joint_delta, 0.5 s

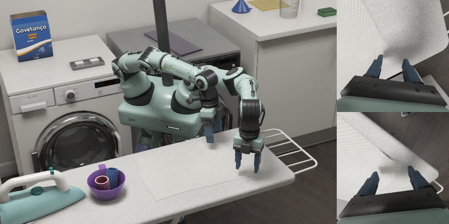R joints -56 69 17 41 -30 79 -20, 253 355 921, 1 15 -99, -100 1 -1, 80. L joints 51 47 66 40 -63 94 -18, 412 528 920, 2 1 -100, 0 100 1, 54. Torso joints 271. Camera 1901 891 2002, -80 -35 -49, -39 92 -3

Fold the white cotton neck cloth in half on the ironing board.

R491502501464505544492500 L518471506539520515528526
